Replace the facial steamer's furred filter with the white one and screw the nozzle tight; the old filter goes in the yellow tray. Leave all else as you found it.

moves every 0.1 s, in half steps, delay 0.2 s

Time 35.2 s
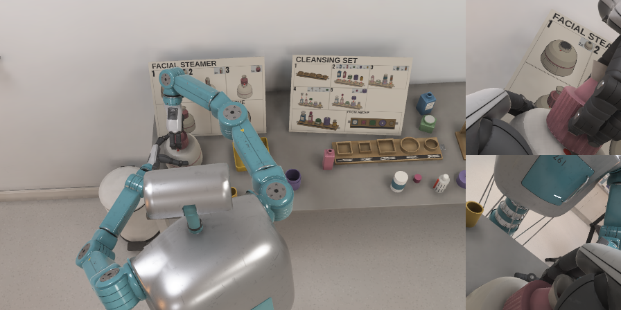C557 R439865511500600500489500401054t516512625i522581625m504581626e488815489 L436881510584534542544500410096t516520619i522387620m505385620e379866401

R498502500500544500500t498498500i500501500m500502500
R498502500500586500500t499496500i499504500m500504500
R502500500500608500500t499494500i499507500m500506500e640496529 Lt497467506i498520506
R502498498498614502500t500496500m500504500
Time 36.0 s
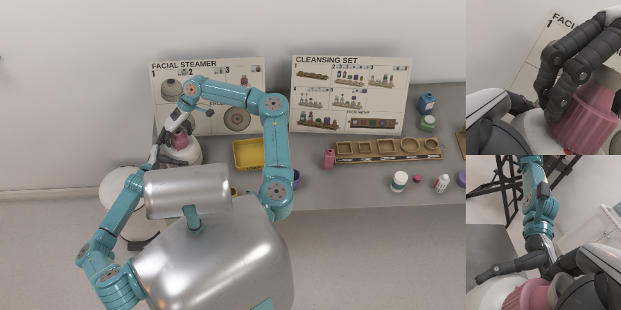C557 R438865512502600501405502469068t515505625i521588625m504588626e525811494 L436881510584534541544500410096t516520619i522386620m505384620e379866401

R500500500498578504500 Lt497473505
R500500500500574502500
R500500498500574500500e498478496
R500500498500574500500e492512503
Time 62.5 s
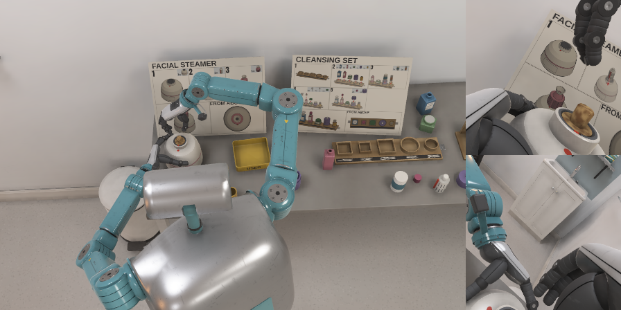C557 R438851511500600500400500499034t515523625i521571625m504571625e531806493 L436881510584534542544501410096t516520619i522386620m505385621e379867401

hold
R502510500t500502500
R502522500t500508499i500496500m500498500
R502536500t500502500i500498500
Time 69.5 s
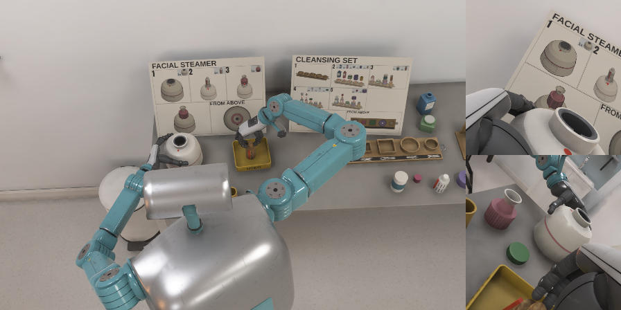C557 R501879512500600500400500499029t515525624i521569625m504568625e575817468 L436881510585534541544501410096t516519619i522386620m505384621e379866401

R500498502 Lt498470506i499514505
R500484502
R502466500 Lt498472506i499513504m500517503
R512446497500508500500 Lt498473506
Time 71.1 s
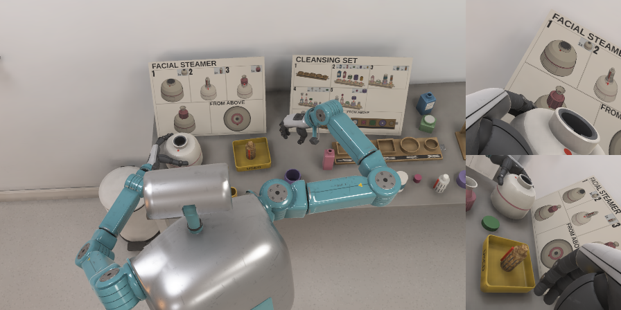C557 R543860502500600500421500562036t515521624i521572625m504572625e593820425 L436881510584534541544501410096t516520619i522387619m505385621e379866401

R590500477500538498500e498502430
R590500479500538498500e495500439
R590502479500538500500e492500447
R590502479498538500500e490504449
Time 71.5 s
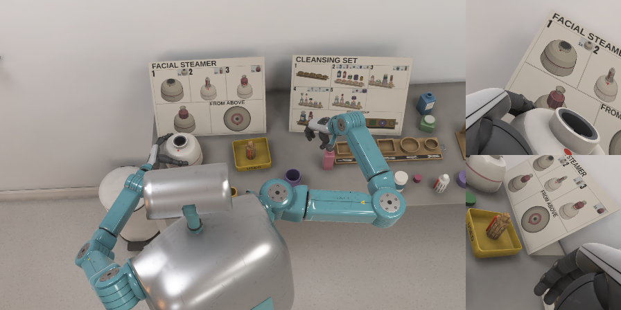C557 R562860497500600501442499581036t515521624i521572625m504572625e592821410 L436881510584534541544501410096t516519619i522386619m505384621e379865401

R590500479500538498500e490502453
R590500477500538498500
R590500477500538500500 Lt498467506i498516505
R590500479500538500500
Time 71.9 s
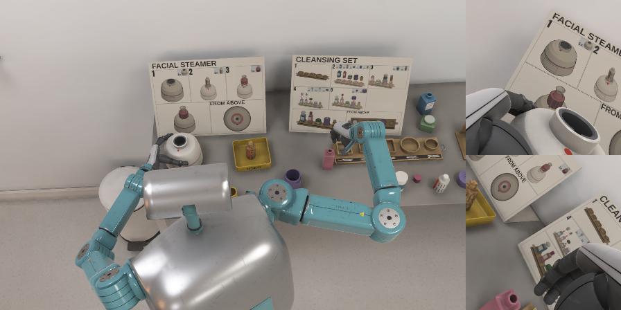C557 R581860493500600501467500594036t515521624i521572625m504572625e590821400 L436881510584534541544501410096t516519619i522386619m505384621e379866401

R590500479500538500500 Lt498469506i498515505
R590500479500538500500
R590500479498538498500
R590502477498538498500 Lt498471505i499514504m499518503
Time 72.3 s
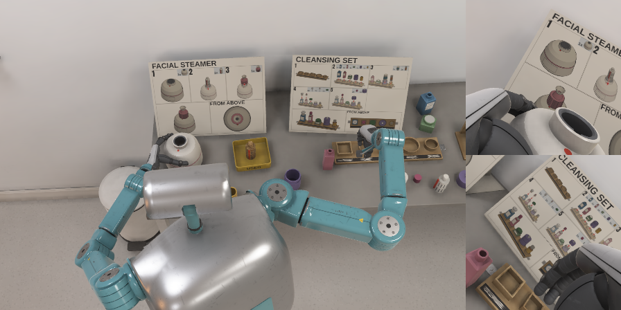C557 R601860488499600501495499600036t515521624i521572625m504572625e589820395 L436881510585534541544501410096t516520619i522386620m505385621e379866401

R590502477500538498500
R590500479500538500500e500500500
R590500479500538500500
R590500479500538498500 Lt498469506i499515505
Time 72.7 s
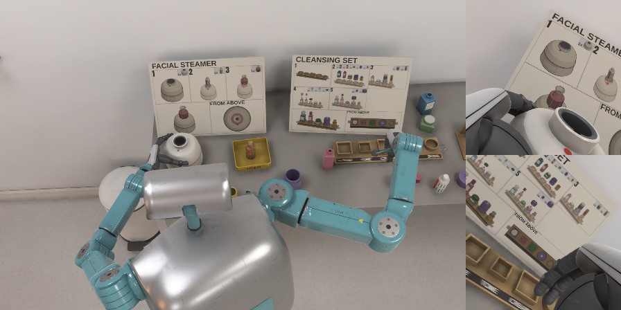C557 R623860483499600500527500596036t515521624i521572625m504572625e589818394 L436881510585534541544501410096t516519619i522386619m505384621e379866401

R590500479500538498500
R590500479500536498500
R590502477500536498500
R590502479500538498500
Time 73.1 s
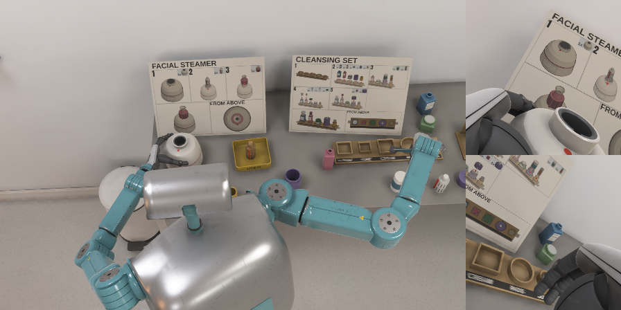C557 R640860478500600500549500587036t515521624i521572625m504572625e590817397 L436881510585534541544501410096t516519619i522386619m505384621e379866401

R588504479500538498500
R584512481498538500500
R574522484498536500500
R551526490500528498500
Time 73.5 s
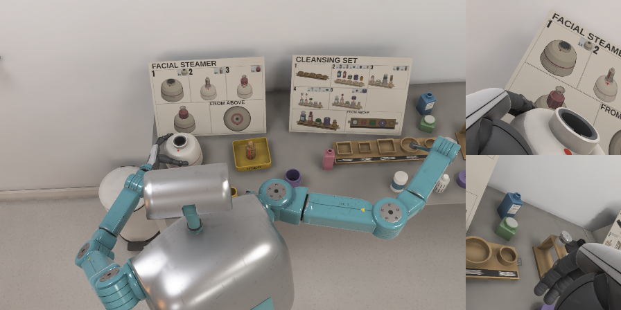C557 R658861474499600500571500570036t515521624i521572625m504572625e592816405 L436881510585534541544501410096t516520619i522386619m505384621e379866401

R529524494500518498500
R512516497500508498500
hold
Lt498468506i499516505m500519503
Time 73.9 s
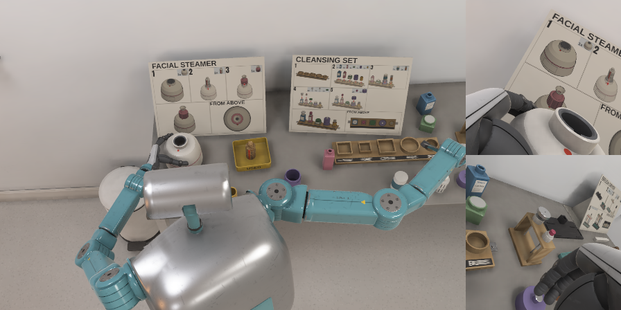C557 R666866472500600500581500559036t515521624i521572625m504572625e593817410 L436881510585534541544501410096t516520619i522386619m505384621e379866401

R500500502
R500502502t500504500i500496500m500497500 Lt498467506
R498512502t500505500i500497500m500499500
R496524500t501517497i500490498m500495499
R494536500t500502500i500498500m500499500
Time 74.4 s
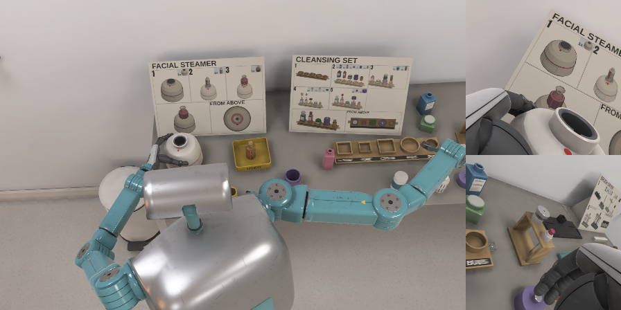C557 R666866472500600500581500559033t515523624i521570625m504571625e593817410 L436881510585534541544501410096t516520619i522386619m505384621e379866401

R494546500t501510497i500493498m500496499
R496546500t500493502i500504501m500500501
R498540500
R500528500t499493502
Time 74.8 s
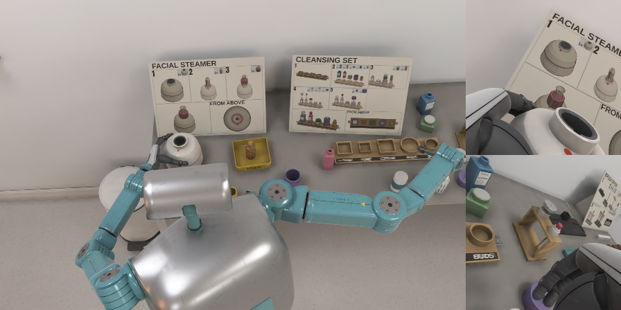C557 R665876472500600500581500559018t516533623i521564624m504568625e592822409 L436881510585534541544500410096t516520619i522386619m505384621e379866401

R500518500
hold
hold
Rt500502500i500499500m500499500
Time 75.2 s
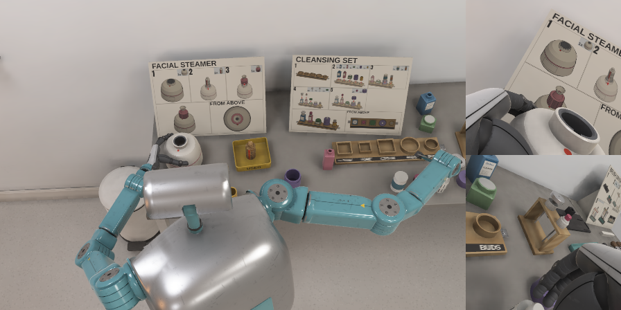C557 R665880472500600500581500559028t515526625i521568625m504569625e592824409 L436881510585534541544500410096t516520619i522386619m505384621e379866401

Rt500507500i500494500m500493500
Ri500490500m500495500
Rt500506500i500494500m500494500
Rt500505500i500495500m500494500
Rt501510497i500495498m500497499
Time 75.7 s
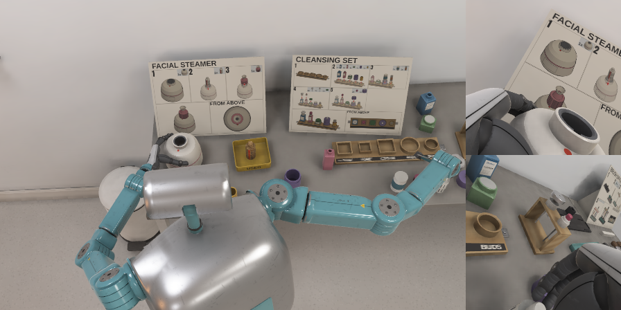C557 R665880472500600500581500559016t515532625i521562626m504563626e592824409 L436881510585534541544500410096t516520619i522386619m505384621e379866401

Rt502516494i499490496m501496497
hold
Ri499490497m501494498
Rt501515495i499488496m500493498
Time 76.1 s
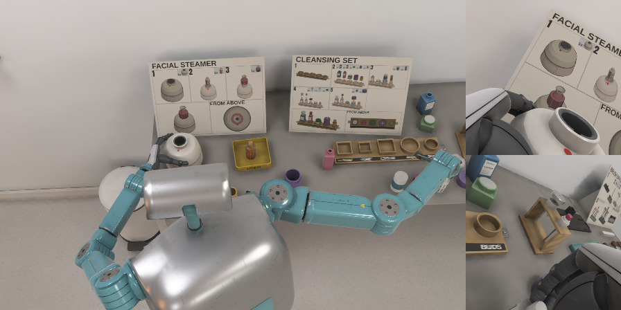C557 R665880472500600500581500559011t516535624i521560625m504561625e592824409 L436881510585534541544500410096t516520619i522386619m505384621e379866401

Rt501518494i499487496
Rt501517494
R500488500i500489496
R500470500t501515495
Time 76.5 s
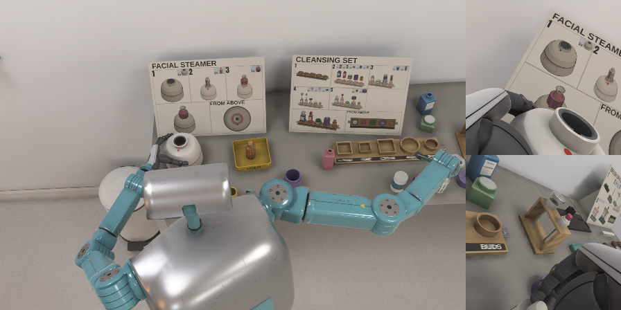C557 R665880472500600500581500559010t515535624i521559625m504561625e592824409 L436881510585534541544500410096t516519619i522386619m505384621e379866401

R500440500t501514496i499490497m501495498
R500412502t501513496i499492497
R492398503500498500500
R479396506500494500500t501512496
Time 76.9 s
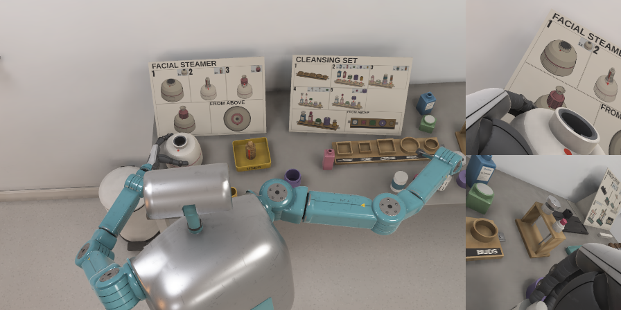C557 R665868472500600500581500559011t515534624i521559625m504561625e592818408 L436881510585534541544500410096t516519619i522386619m505384621e379866401

R461402511500490500500t501513496m500495498 Lt499468506i498516505
R445412516500486500500t501515495i499491497
R426434520500484502500t501517495i499490497m500494498
R412460523500482502500
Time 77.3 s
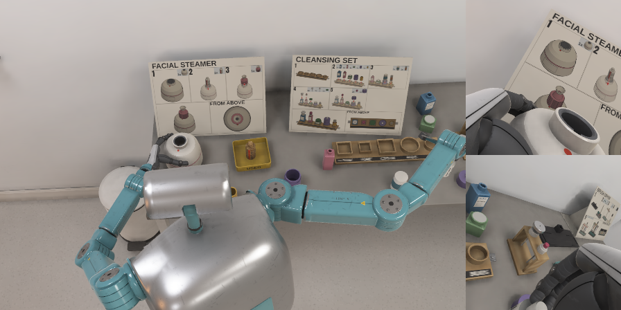C557 R658849473501600500578499563011t515534624i521559625m504561625e591808404 L436881510585534541544500410096t516520619i522386619m505384621e379866401

R402482526500482500500t501516494i499490496
R395494530500482500500t501514495 Lt499469506i498515505
R391502531500482502500t501511496i499492497m500495498
R391504531500482504500i500493498
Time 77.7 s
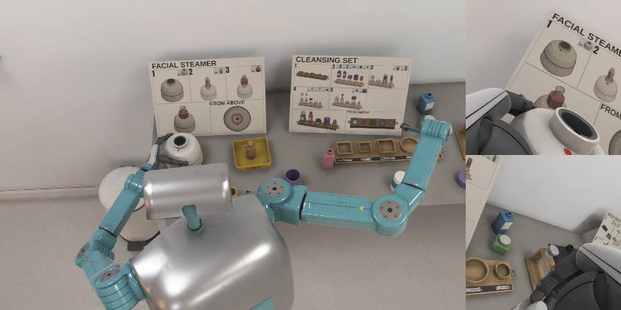C557 R639841478501600500569499573010t515535624i521559625m504561626e589804396 L436881510585534541544501410096t516519619i522386619m505384621e379866401

R391502529500484502500t501512496e498512494
R389502531500484502500t501513496i499491497e506540502 Lt498470506
R389502531500482502500t501514496e509542513
R391500529500482502500t501513496e509522519
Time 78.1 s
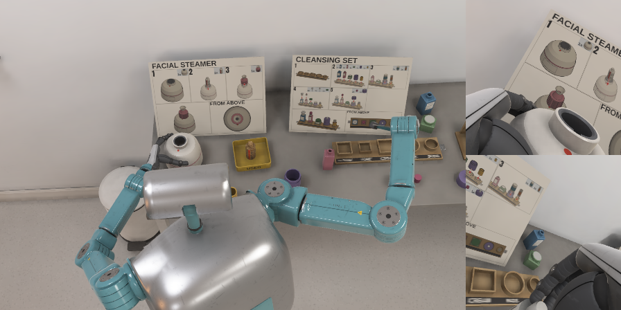C557 R616841484501600500559499581011t515535624i522559625m504561625e589807394 L436881510585534541544501410096t516520619i522386619m505384621e379866401

R391500527500482502500e508506525
R391502529500482502500
R391502529500482502500
R391502527500482502500
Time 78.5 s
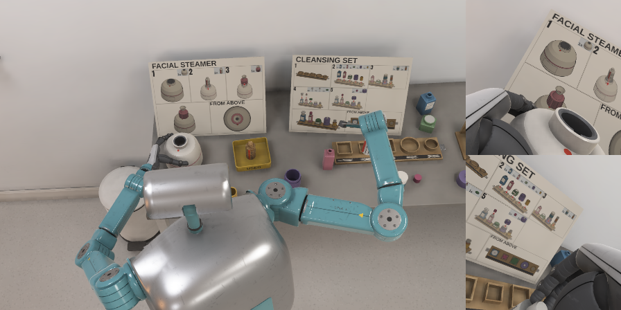C557 R592841490501600500548499588011t515534624i521559625m504561625e590810399 L436881510584534541544501410096t516520619i522386620m505385621e379866401

R390500525500482502500
R390500523500484500500t501512496i500492497
R390500523500484500500
R390500521500482502500
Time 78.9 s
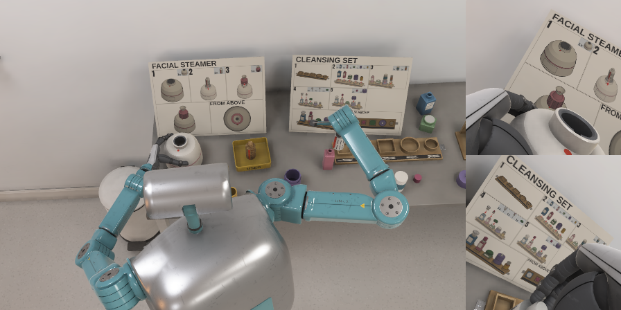C557 R569841496500600500536500593011t515534624i521559625m504561625e592807410 L436881510584534541544501410096t516520619i522387620m505385621e379866401

R390500521500482502500
R390502519498482502500
R388502519498482500500t501513496i499492497
R388500519500482500500
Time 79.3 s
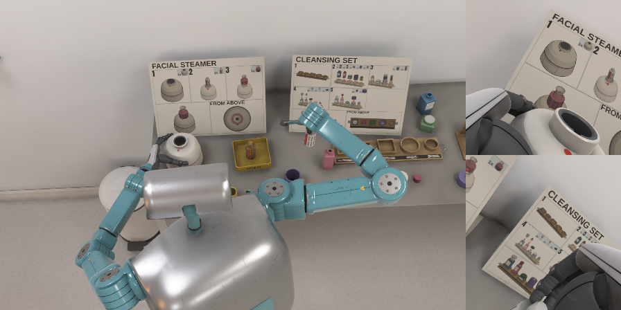C557 R545841500500600500525500597011t515534624i522559625m504561625e592805430 L436881510584534542544501410096t516520619i522387620m505385621e379866401

R388500517500482502500
R388500515500482502500
R389500513500484500500
R389500513500484500500
